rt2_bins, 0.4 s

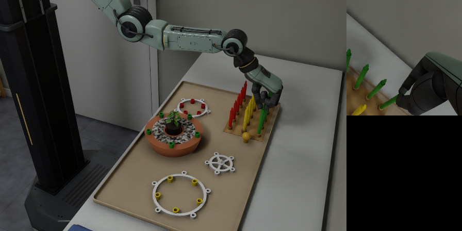R 818 152 148, 0 0 -100, 98 20 0, 0, tips 19 44 148, 22 66 150, 8 52 84, -13 48 74. Base. Camera 1055 -924 907, -39 70 -60, 87 49 0

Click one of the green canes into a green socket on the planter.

0 128 128 146 128 128 128 255 128 128 128 128 128 128 128 128 124 128 129 124 128 128 128
